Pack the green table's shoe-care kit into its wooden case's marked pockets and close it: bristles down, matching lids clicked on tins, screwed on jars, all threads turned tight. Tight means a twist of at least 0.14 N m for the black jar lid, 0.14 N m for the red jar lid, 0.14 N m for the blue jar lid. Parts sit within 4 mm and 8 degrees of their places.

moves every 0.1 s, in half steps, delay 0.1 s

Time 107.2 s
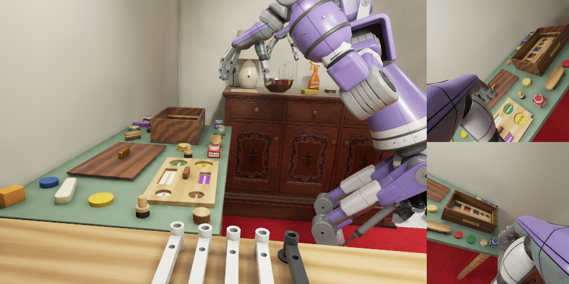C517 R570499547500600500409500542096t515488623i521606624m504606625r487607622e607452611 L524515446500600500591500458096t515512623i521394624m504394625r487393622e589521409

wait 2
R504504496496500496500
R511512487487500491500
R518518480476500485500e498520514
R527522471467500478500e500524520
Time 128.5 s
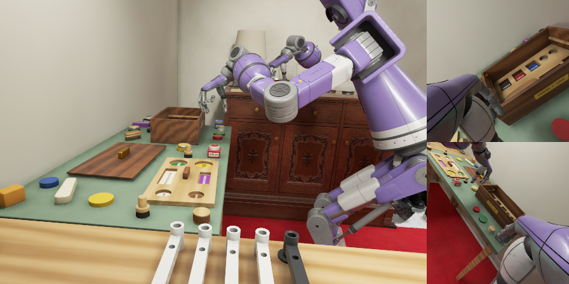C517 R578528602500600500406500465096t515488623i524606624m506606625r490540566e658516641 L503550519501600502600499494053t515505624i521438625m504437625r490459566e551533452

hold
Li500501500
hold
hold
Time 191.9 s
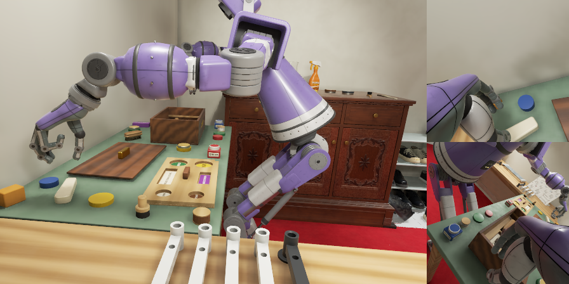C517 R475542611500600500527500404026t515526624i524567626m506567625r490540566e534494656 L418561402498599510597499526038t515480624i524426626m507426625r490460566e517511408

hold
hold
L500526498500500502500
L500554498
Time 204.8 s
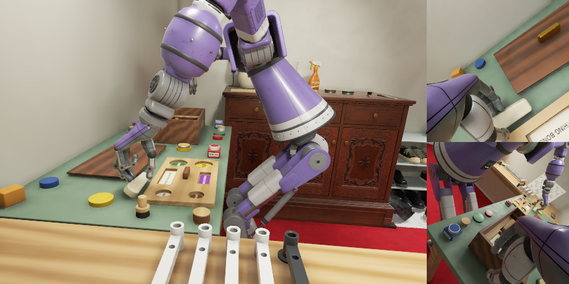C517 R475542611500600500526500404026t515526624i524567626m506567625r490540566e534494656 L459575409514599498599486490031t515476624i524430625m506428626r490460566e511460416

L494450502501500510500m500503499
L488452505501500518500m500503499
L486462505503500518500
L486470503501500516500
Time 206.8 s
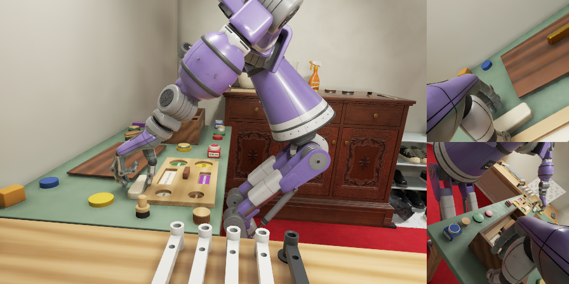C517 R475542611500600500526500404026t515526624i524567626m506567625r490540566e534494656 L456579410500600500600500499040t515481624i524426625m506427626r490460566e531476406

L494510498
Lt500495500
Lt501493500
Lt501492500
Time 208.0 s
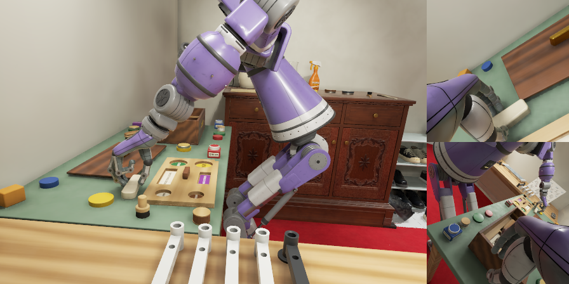C517 R475542611500600500526500404026t515526624i524567626m506567625r490540566e534494656 L454578410500600500600500499029t515474624i523430625m506430625r490460565e529476407

Lt500503500m500498500
Lm501500500
Lt500499500m500501500
L500502500
L500504498
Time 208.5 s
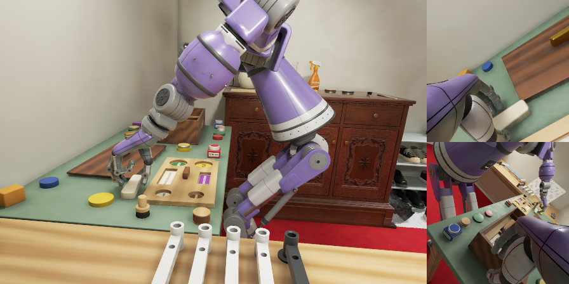C517 R475542611500600500526500404026t515526624i524567626m506567625r490540566e534494656 L454578410500600500600500499036t515479624i524428625m507428625r490460566e529476407

L500506498
L500506500
L500506500
hold
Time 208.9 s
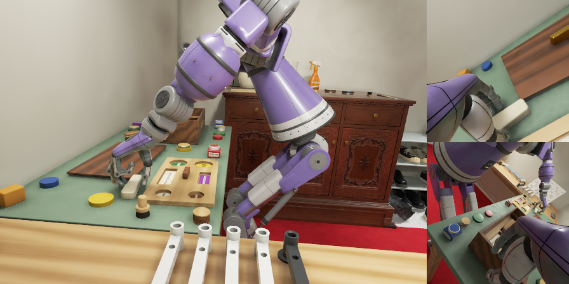C517 R475542611500600500526500404026t515526624i524567626m506567625r490540566e534494656 L454580410500600501600500499035t515478624i524428625m506428625r490460566e529477406

hold
hold
L500500500500498500500t500495500i500504500m500505500
hold
L500500500t500495500i500504500m500505500
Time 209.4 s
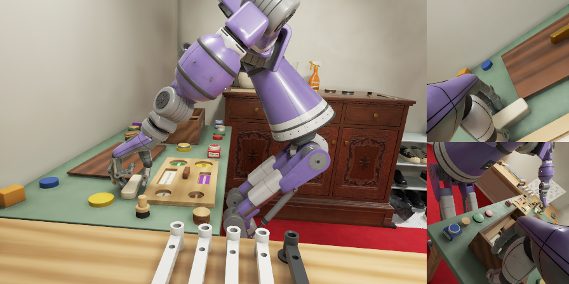C517 R475542611500600500526500404026t515526624i524567626m506567625r490540566e534494656 L454580410500600501600500500029t515475625i524431625m506432625r490460566e529478406

L500500500500502500500t500495500i500504500m500505500
Lt500501500m500501500
Lt500498499i499500500m500502499
Lt500493498i499501499m500503498r500500499
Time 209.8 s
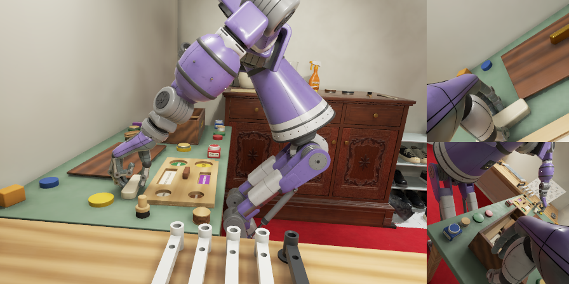C517 R475542611500600500526500404026t515526624i524567626m506567625r490540566e534494656 L454580410500600501600500499027t515475625i524433625m506433626r490460566e529478406

Lt501487497i499503499m500506498r500500497
Lt501485497i499505499m500507498
Lr500500497
Lt501487497r500500497
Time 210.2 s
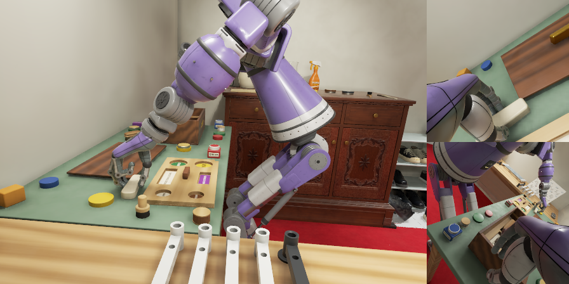C517 R475542611500600500526500404026t515526624i524567626m506567625r490540566e534494656 L454580410500600500600500499024t515472624i523433625m507433626r490460563e529478406

L500496500i500505499r500500497
L500474498r500500497
L502448500
L509426509500500502500m499508497r500499497
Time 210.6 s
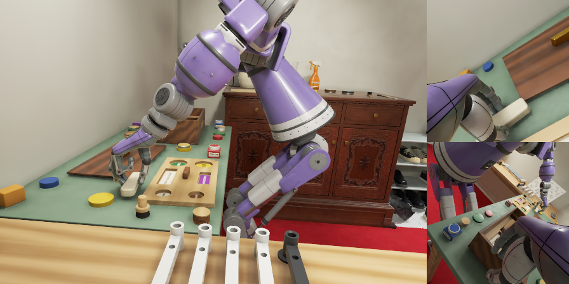C517 R475542611500600500526500404026t515526624i524567626m506567625r490540566e534494656 L454576410500600500600500499024t515472624i524433625m507433626r490459560e529475407

L520420521502500502500
L537444535504502506500
L552478546507504507500t500488497r499499499
L563498555509506509500
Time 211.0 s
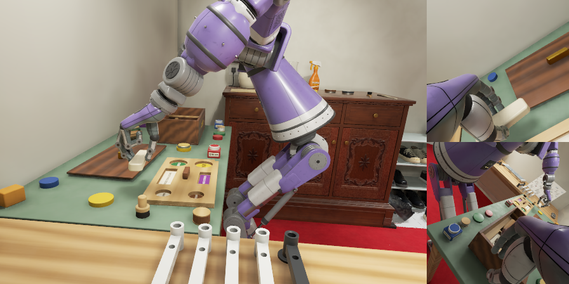C517 R475542611500600500526500404026t515526624i524567626m506567625r490540566e534494656 L460563415497600502600503499024t515472624i524433625m506433626r490458557e534462412

L567504559509506509500
L554516554507504509500
L537532539504502506500
L518544521504502502500
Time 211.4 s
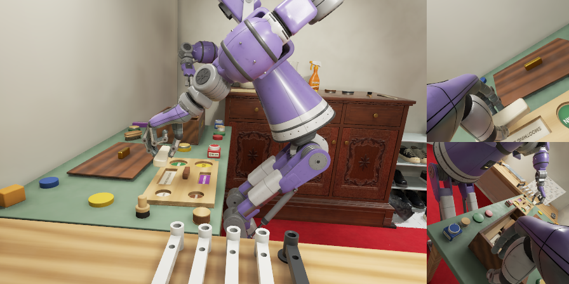C517 R475542611500600500526500404026t515526624i524567626m506567625r490540566e534494656 L472565426490599507599510496024t515473624i524433625m506433626r489458557e555470411

L507546507502502500500
L500536502
hold
hold
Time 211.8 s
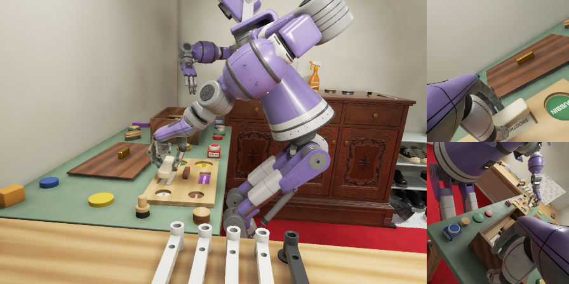C517 R475542611500600500526500404026t515526624i524567626m506567625r490540566e534494656 L473573428490599508599511495024t515473624i524433625m506433626r489458557e558482409

hold
L500500500
Lr500499499
L502506502496500500500
L502512502494500502500
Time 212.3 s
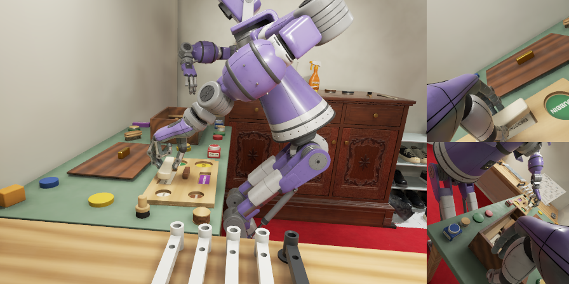C517 R475542611500600500526500404026t515526624i524567626m506567625r490540566e534494656 L473574428490599507599510495024t515473624i524433625m506433626r489457556e559482409

L502514502
L502512500
L502508498
L502504496
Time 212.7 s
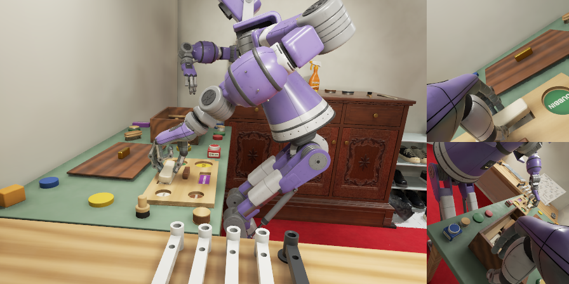C517 R475542611500600500526500404026t515526624i524567626m506567625r490540566e534494656 L474576428489599506599512495024t515473624i524433625m506433626r489457556e560486409

L504502496
L504502496
L504504498
L502506498498500498500
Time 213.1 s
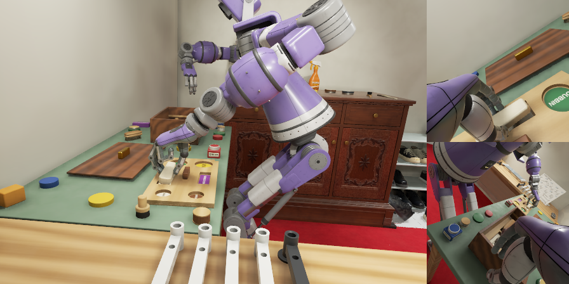C517 R475542611500600500526500404026t515526624i524567626m506567625r490540566e534494656 L474577427489599506599512495024t515472624i524433625m506433626r489457556e560486409

L498508500495500492500
L496508502491500489500
L494504506491500487500
L493502507491500487500
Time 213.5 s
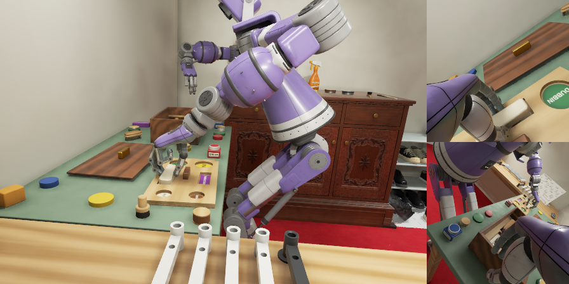C517 R475542611500600500526500404026t515526624i524567626m506567625r490540566e534494656 L474578427494600502600506494024t514473624i524433625m506433626r489457556e558486408

L494502504
L498500502498500498500
hold
hold
R501500516500508500500 Lt501494499i500503500m500504499
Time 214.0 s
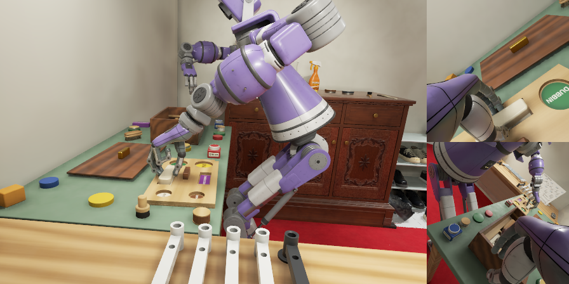C517 R475542611500600500526500404026t515526624i524567626m506567625r490540566e534494656 L474579428499600498600501494024t514473624i524433625m506433626r489457556e554485407

R503500534500516500500 L500500500500498500500t500499500i500501500m500501500
R504500548500524500500 L500500500500500500500t500501500i500499500m500499500
R504500556500528500500 Lt500502500i500498500m500498500
R505502560500530500500 Lt500502500i500497500m500498500
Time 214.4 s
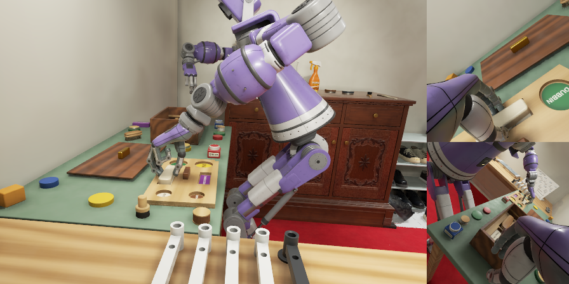C517 R476542617500600500516500401026t515526624i524567626m506567625r490540566e539494657 L473578428499600498600501494026t514474625i524432625m506432626r489457556e554485407

R505502560500530500500 L500494502t500503500i500497500m500497500
R504500548500524500500 L498470504t500505500m500497500
R503500534500518500500 L493446509r500501503
R500500520 L474440530502492500500t501502500i500499500r500501505
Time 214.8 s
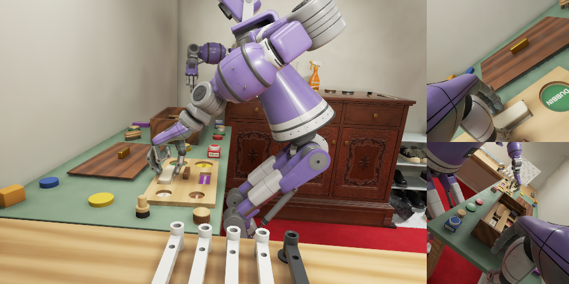C517 R477542628500600500496500400026t515526624i524567626m506567625r490540566e546495657 L473576428499600498600501494033t514477625i524429625m506429626r489457556e555483408

R501500508502504500500 L454450558504482500500m500500499r500501505
L438466577504476502500r500501505
L432484582504474502500r501501505
R498500498 L431492586504474502500r501501504
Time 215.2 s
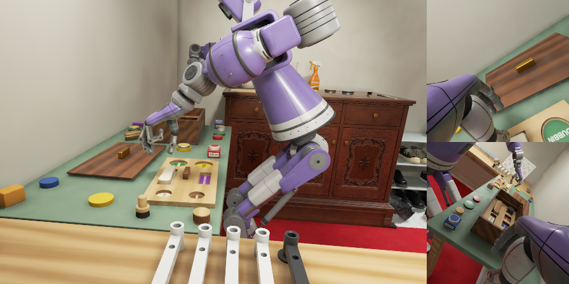C517 R477542631500600500491500400026t515526624i524567626m506567625r490540566e548495657 L465566439499600500600501505036t515479625i524428625m506428625r489458561e550485406

L431494586504474502500r500501503
L431494588504474502500
L431492586504474502500
L430492584506474502500
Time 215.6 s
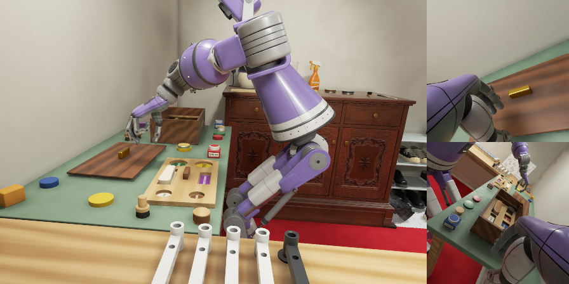C517 R477542631500600500491500400026t515526624i524567626m506567625r490540566e548495657 L449564459498600504597501526036t515479625i524428625m506428625r490460566e516499406

L428494576506472502500
L422494556506468502500
L418492531506466502500
L422492482504468504500e456502526
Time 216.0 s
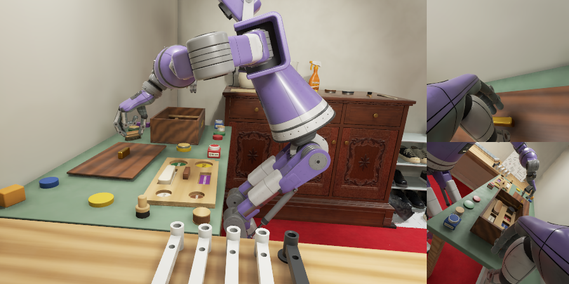C517 R477542631500600500491500400026t515526624i524567626m506567625r490540566e548495657 L434562473496600508589500546036t515479625i524428625m506428625r490460566e494505416

L429492441502470504500e487492507
L443494412502476504500e515488489
L456496401502480504500e529490482
L462496395502482504500e531490482
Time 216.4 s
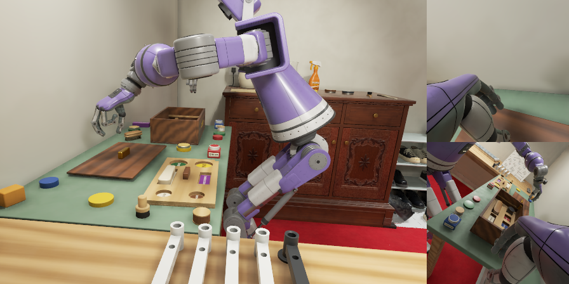C517 R477542631500600500491500400026t515526624i524567626m506567625r490540566e548495657 L420561461492599509578500563036t515479625i524428625m506428625r490460566e494504416

L464496395502482504500e527488484
L464496397502484504500e521492488
L464494397502484504500
L466496398502482504500
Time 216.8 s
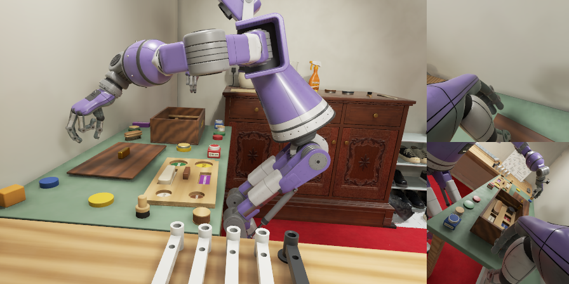C517 R477542631500600500491500400026t515526624i524567626m506567625r490540566e548495657 L412560441489599510570501571036t515479625i524428625m506428625r490460566e498502413

L465496394500482504500
L464496399500482504500
L464496397502482504500
L464496399502482502500
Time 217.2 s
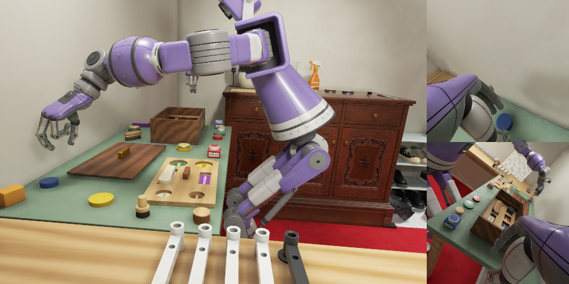C517 R477542631500600500491500400026t515526624i524567626m506567625r490540566e548495657 L405559420486599510561501579036t515479625i524428625m506428625r490460566e499502413

L464496397500482502500e469500516
L464496399500484504500e462500521
L464494401500484504500e452502528
L469496418500486504500
